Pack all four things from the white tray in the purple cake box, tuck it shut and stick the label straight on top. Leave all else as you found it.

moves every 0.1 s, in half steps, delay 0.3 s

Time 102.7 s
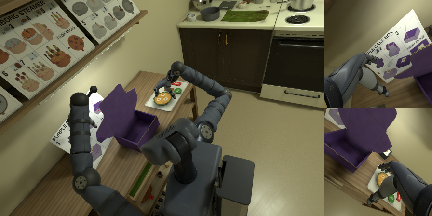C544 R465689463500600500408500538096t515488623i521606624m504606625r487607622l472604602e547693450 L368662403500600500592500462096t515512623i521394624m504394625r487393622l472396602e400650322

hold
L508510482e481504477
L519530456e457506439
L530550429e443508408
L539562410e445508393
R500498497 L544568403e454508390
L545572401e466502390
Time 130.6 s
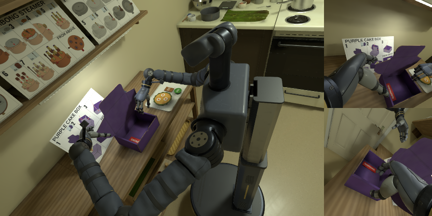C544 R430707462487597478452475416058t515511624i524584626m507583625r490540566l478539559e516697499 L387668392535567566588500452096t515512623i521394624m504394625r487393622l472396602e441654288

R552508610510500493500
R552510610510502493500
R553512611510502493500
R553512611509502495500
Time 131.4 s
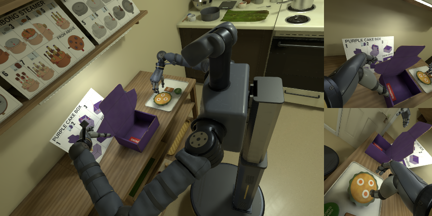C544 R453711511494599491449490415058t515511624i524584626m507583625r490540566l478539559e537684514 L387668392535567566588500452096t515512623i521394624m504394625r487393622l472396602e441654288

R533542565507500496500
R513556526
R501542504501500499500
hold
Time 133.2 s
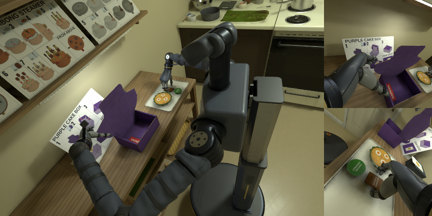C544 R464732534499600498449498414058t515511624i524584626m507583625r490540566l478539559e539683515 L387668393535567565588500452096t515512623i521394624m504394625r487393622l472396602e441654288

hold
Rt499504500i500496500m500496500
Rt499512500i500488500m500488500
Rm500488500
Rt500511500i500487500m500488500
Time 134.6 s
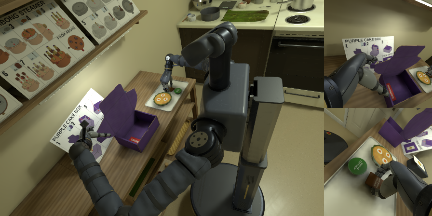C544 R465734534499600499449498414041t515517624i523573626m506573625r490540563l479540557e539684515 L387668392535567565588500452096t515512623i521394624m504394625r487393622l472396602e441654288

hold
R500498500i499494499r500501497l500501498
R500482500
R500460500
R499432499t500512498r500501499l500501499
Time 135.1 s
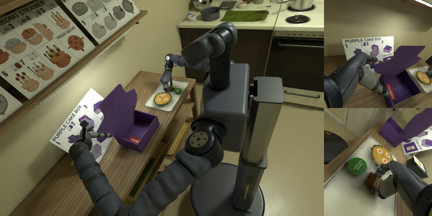C544 R465734534499600499449498414041t515517624i524573625m506573626r490541559l479540553e539684515 L387668392535567565588500452096t515512623i521394624m504394625r487393622l472396602e441654288

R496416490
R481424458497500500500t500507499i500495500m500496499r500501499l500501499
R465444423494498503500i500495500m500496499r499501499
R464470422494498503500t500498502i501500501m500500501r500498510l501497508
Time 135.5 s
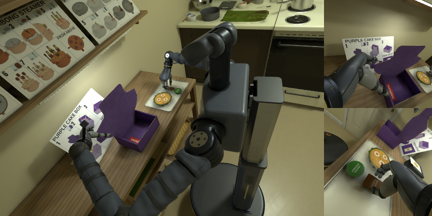C544 R464726534499600499449498414029t515525623i523569625m506569625r490541557l478541552e540682516 L387668393535567565588500452096t515512623i521394624m504394625r487393622l472396602e441654288

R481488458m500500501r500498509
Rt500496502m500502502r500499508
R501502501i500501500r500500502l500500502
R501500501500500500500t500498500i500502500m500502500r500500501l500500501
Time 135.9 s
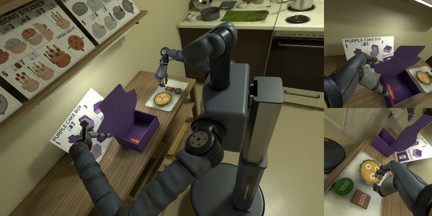C544 R459713522498600496450496413018t515531623i523564625m506565624r490542558l478541552e539681516 L387668392535567565588500452096t515512623i521394624m504394625r487393622l472396602e441654288

R512512522t500490500i500510500m500510500
R526528552503502497500t500483500i500517500m500518500
R534540569503504497500
R535540571504504499500t500490500
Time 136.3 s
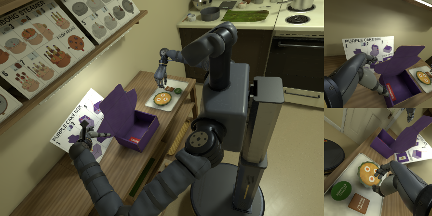C544 R458713520498600496450495413025t515527624i524567625m506567626r490540565l479539559e538682516 L387668393535567565588500452096t515512623i521394624m504394625r487393622l472396602e441654288

R526528549
R510510520i500501500
hold
hold
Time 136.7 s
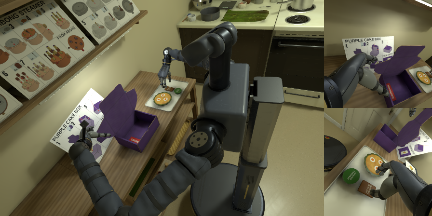C544 R464720533499600498448497414058t515511624i524583625m506584626r490540566l479539560e540680517 L387668393535567565588500452096t515512623i521394624m504394625r487393622l472396602e441654288

hold
hold
hold
hold
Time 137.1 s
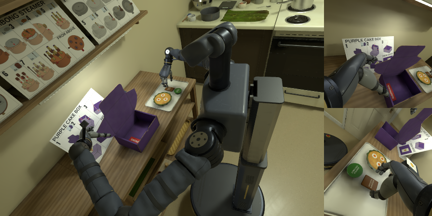C544 R466722536499600498448498415060t515509624i524584625m506585626r490540566l479539560e540680517 L387668392535567565588500452096t515512623i521394624m504394625r487393622l472396602e441654288

R500524500
R500548500
R500554500
R500544500
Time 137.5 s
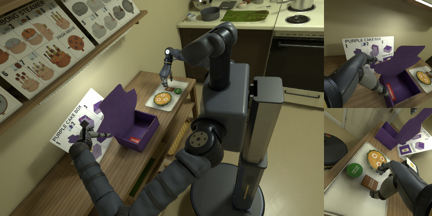C544 R466722536499600498448498415060t515509624i524584625m506585626r490540566l479539560e540680517 L387668392535567565588500452096t515512623i521394624m504394625r487393622l472396602e441654288

R501532499
R501520499
R500510500
hold
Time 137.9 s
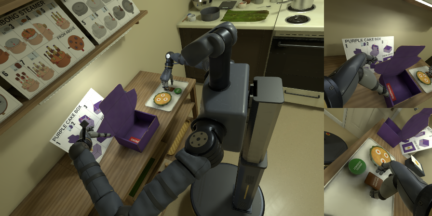C544 R465732536499600498448498415060t515509624i524584625m506585626r490540566l479539560e539683515 L387668393535567565588500452096t515512623i521394624m504394625r487393622l472396602e441654288

Rt500501500
hold
Rt500505500i500496500m500495500
R500504500t500512500i500488500m500488500
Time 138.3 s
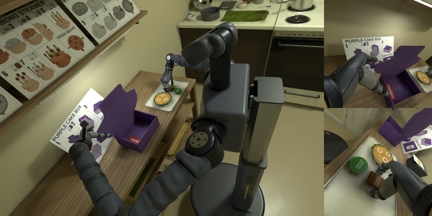C544 R466734536499600499448498415061t515509624i524584625m506585626r490540566l479539560e539684515 L387668392535567566588501452096t515512623i521394624m504394625r487393622l472396602e441654288

R500502500i500488500m500488500
Rt500512500i500488500m500487500
Rt500511500i500495500m500494500
Rt500502500i499499500m500499499
Rt500507499i499498499m500498498r500500498l500501498
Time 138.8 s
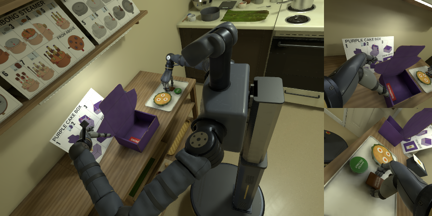C544 R466734536499600499448499415045t515515625i524574625m506575626r490540566l479539560e539684515 L387668392535567565588500452096t515512623i521394624m504394625r487393622l472396602e441654288

Rt500511498i499496499m500495498r500500497l501500497
R500502500t501512498m500495498
Rt501514498i500493499m500493499r500500497l501501497
R500500500m500493498r500500497l501500497
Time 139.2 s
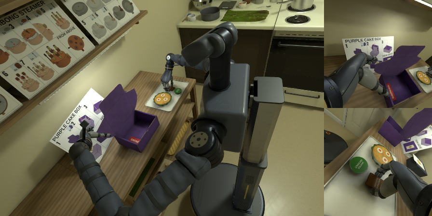C544 R466734536499600499448499415042t515516625i524572625m506573625r490540565l478539559e539684515 L387668392535567565588500452096t515512623i521394624m504394625r487393622l472396602e441654288

R500488500
R500472500r500500497l500500498
R499442499
R496420493t500513498i499494499r500501497l500500498
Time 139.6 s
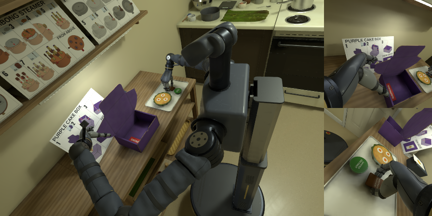C544 R466734536499600499448498415040t515516625i524572625m506572626r490540561l479540555e539684515 L387668392535567565588500452096t515512623i521394624m504394625r487393622l472396602e441654288

R484420465499500501500
R470434435494498503500l500501498
R457456409493498504500
R448476393493500504500t501513498r499501499
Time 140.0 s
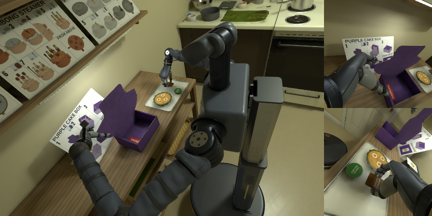C544 R465721534499600499448498415040t515516625i524572625m506572625r490541558l479540553e540681517 L387668392535567565588500452096t515512623i521394624m504394625r487393622l472396602e441654288

R447486386491500502500
R447486386490498504500
R447484386491498505500r500501499l500501499
R447484386491498505500
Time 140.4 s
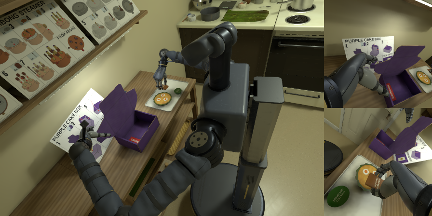C544 R457713517497600495449494414040t515516625i524572625m506572625r490541557l479541552e539683515 L387668392535567565588500452096t515512623i521394624m504394625r487393622l472396602e441654288

R447486386491498505500
R444486386491500505500
R447490386491500505500
R447492386491498505500
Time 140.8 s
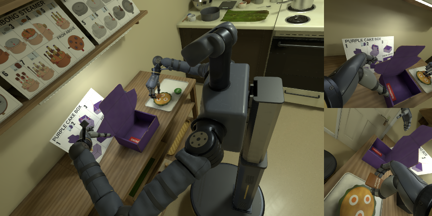C544 R444709490494599488450487414040t515516625i524572625m506572625r490542556l478542551e530690510 L387668392535567565588500452096t515512623i521394624m504394625r487393622l472396602e441654288

R447494386493498507500
R447496386494500505500
R447498386493500504500
R447500386491498505500
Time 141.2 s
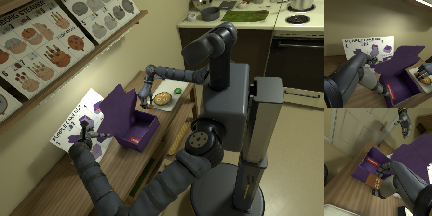C544 R432707465491598482452480415040t515516625i524572625m506572625r490542556l478542551e519695502 L387668392535567565588500452096t515512623i521394624m504394625r487393622l472396602e441654288

R445500387491498505500
R448500390491500505500
R456500405494500505500
R466500428496500504500
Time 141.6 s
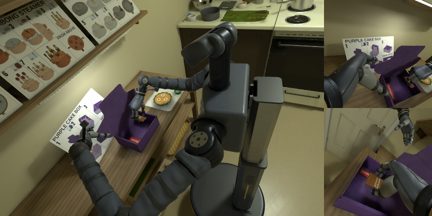C544 R422707443488597478453475415040t515516625i524572625m506572625r490542556l478542551e506699491 L387668392535567565588500452096t515512623i521394624m504394625r487393622l472396602e441654288

R480500461497500503500
hold
hold
hold
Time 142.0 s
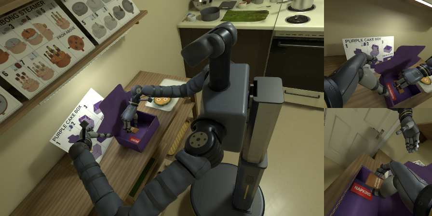C544 R412707421486595473454470416040t515516625i524572625m506572625r490542556l478542551e496700480 L387668392535567565588500452096t515512623i521394624m504394625r487393622l472396602e441654288

hold
hold
hold
hold
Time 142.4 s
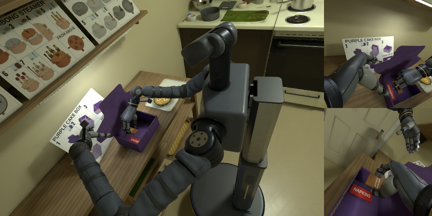C544 R411707421485595473455469416040t515516625i524572625m506572625r490542556l478542551e495700479 L387668393535567565588500452096t515512623i521394624m504394625r487393622l472396602e441654288

R500528497
R499558496
R499578496
R499578499
R501568499
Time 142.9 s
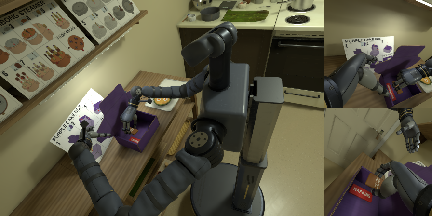C544 R411709421485595473454469417040t515516625i524572625m506572625r490542556l478542551e496701478 L387668392535567565588500452096t515512623i521394624m504394625r487393622l472396602e441654288

R501550499
R500534500
R500522500
R501512501
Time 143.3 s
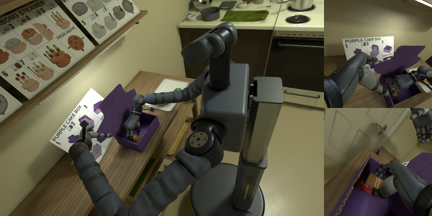C544 R411725420486595473455469416040t515516625i524572625m506572625r490542556l478542551e500705476 L387668392535567565588500452096t515512623i521394624m504394625r487393622l472396602e441654288

hold
hold
hold
R500496500493500504500t501507499i500497499m500497499
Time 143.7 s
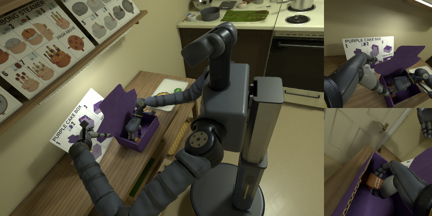C544 R411730420485595473455469417040t515516625i524572625m506572625r490542556l478542551e501707475 L387668392535567565588500452096t515512623i521394624m504394625r487393622l472396602e441654288

R500494500486500508500t500501500i500499500m500499500
R500494500483500511500t500499500i500502500m500502500
R500494500478500512500t500497500i500503500m500503500
R499492499477500513500t500497500i500504500m500504500
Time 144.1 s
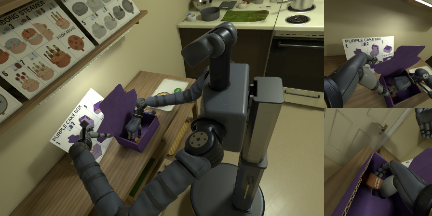C544 R411730420484594469455465418041t515516625i524572625m506572625r490542556l478542551e502707475 L387668392535567565588500452096t515512623i521394624m504394625r487393622l472396602e441654288

R499488499475500515500t500493500i500510500m500509500r500499502l500499501
R503468503480500510500t500488500i500516500m500515500r500497503l501498505
R508444512t500491500r500498506l500499504
R513414523510500493500l501498504
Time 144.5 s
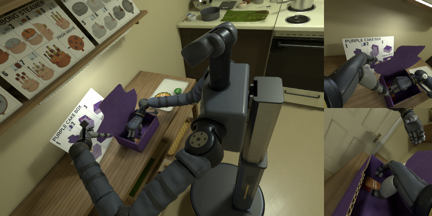C544 R410728420476586455459449424048t515513625i524575625m506576626r490542556l478542551e506710473 L387668392535567565588500452096t515512623i521394624m504394625r487393622l472396602e441654288

R523402536529502484500r500500503l500499504
R544426560528508483500r500500502l501499504
R564462582519512485500r500500502l500501503
R575488594513514488500r500500502l501500502
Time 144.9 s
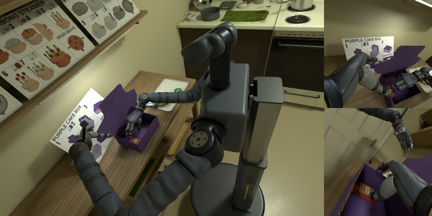C544 R412714423475586455459449425072t515503625i524590625m506590626r490540562l478539555e506709476 L387668392535567565588500452096t515512623i521394624m504394625r487393622l472396602e441654288

R578494597510514491500t500501500r500500502
R578498597507514490500r500500502
R577498595509514489500
R575500597509514489500e589476546
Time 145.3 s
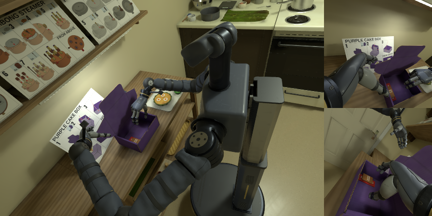C544 R424706438481593469449463422072t515503625i524591625m506590626r490540564l478539559e513703491 L387668392535567566588500452096t515512623i521394624m504394625r487393622l472396602e441654288

R575502599507514490500
R572506602509514492500
R569508602510516491500
R565510603509516489500
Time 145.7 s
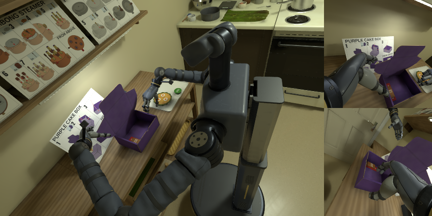C544 R442706462484596478437473427072t515503625i524591625m506590626r490540566l479539560e531699503 L387668392535567566588500452096t515512623i521394624m504394625r487393622l472396602e441654288

R563512605509514489500e577460519
R563514605510514491500e572466510
R565514606510516491500e566470504
R565514606510516491500
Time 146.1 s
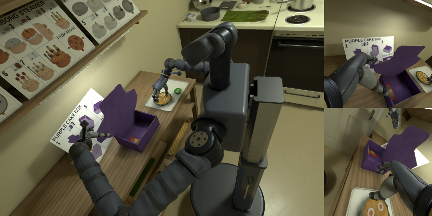C544 R457707484488598486427482434072t515503625i524591625m506590626r490540566l479539560e551690510 L387668392535567566588500452096t515512623i521394624m504394625r487393622l472396602e441654288

R563514605509514489500
R562518603509514489500
R557526597509514492500
R537546564506510495500
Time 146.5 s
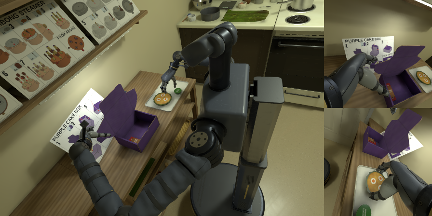C544 R469710503493599493420490440072t515503625i524591625m506590626r490540566l479539560e565684511 L387668392535567565588500452096t515512623i521394624m504394625r487393622l472396602e441654288

R517560528
R505544506
R501516501
hold
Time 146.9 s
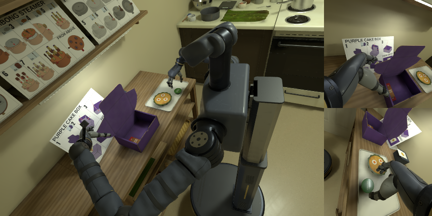C544 R481717522498600498415497448072t515503625i524591625m506590626r490540566l479539560e571683509 L387668392535567565588500452096t515512623i521394624m504394625r487393622l472396602e441654288

hold
hold
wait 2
R500524500m500501500
R500546500
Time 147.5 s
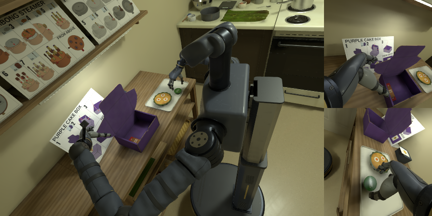C544 R481721523498600499415498448072t515503625i524591625m506590626r490540566l479539560e572684508 L387668392535567565588500452096t515512623i521394624m504394625r487393622l472396602e441654288

R500550500
R499542501
R500530500
R501520499
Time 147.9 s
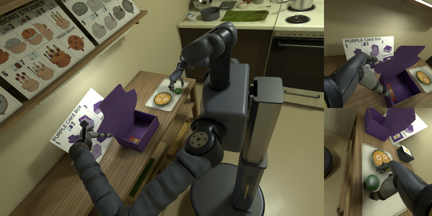C544 R481727523498600499415498448072t515503625i524591625m506591626r490540566l479539560e572686507 L387668392535567565588500452096t515512623i521394624m504394625r487393622l472396602e441654288

R501510499
hold
R500500500
hold
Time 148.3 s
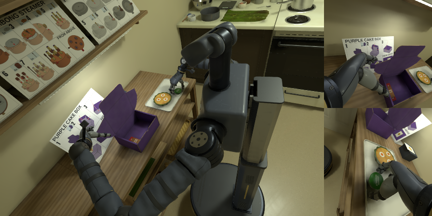C544 R481733523498600499415498448072t515503625i524591625m506591626r490540566l479539560e571688505 L387668392535567565588500452096t515512623i521394624m504394625r487393622l472396602e441654288

Rt500503500i499496500m500496500
Rt500511500i499488500m500488500
Rt500511500m500488500
Rt500511500i500488500m500488500
Rt500510500i500489500m500489500
Rt500498500i501500500m500499500
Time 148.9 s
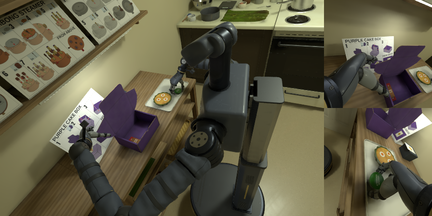C544 R481733523498600499415498448059t515509625i523583626m506584626r490540566l479539560e571689505 L387668392535567565588500452096t515512623i521394624m504394625r487393622l472396602e441654288

Rt500503499i500500499m500499499
Rt501509499i499499499m500499498r500501498l500500498
Rt501512498i499496499m500496498r500500497l501500497
Rt501510499
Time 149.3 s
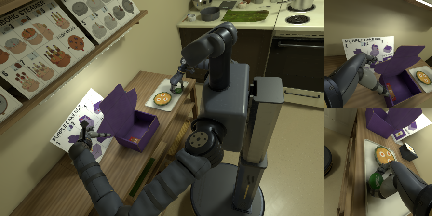C544 R481733523498600499415498448050t515512625i524577626m507577626r490540566l479539560e571689505 L387668392535567565588500452096t515512623i521394624m504394625r487393622l472396602e441654288

Rt500511499i500493500m500492499r500500497l501501497
Rt500510499r500500497
Rl500500498
Rr500500497l500500498
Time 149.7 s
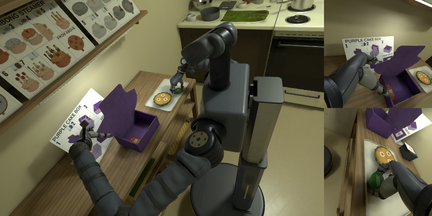C544 R481733523498600499415498448046t516516624i523577625m507577625r490540563l479539557e571689505 L387668392535567565588500452096t515512623i521394624m504394625r487393622l472396602e441654288

hold
Rr500501497l500501498
R500496500
R500480500
R499460499r499501499l500501498
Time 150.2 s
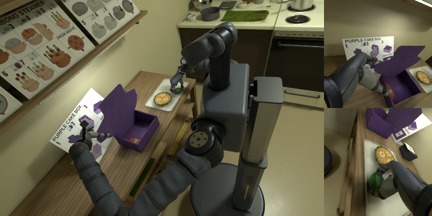C544 R481733523498600499415498448046t515515624i524576626m507576625r490540559l479540554e571689505 L387668392535567565588500452096t515512623i521394624m504394625r487393622l472396602e441654288

R497434497
R493418490500504500500
R475426464500512500500m500494499r500501499l500501499
R453446431500520500500
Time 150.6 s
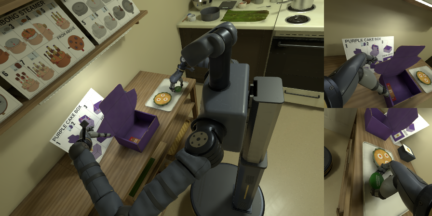C544 R481729523498600499415498448046t515515624i524576626m507576625r490541557l479540552e571687506 L387668392535567565588500452096t515512623i521394624m504394625r487393622l472396602e441654288

R439466410500526500500
R432478399500528500500
R431484398500530500500
R431486398499530501500e430522507
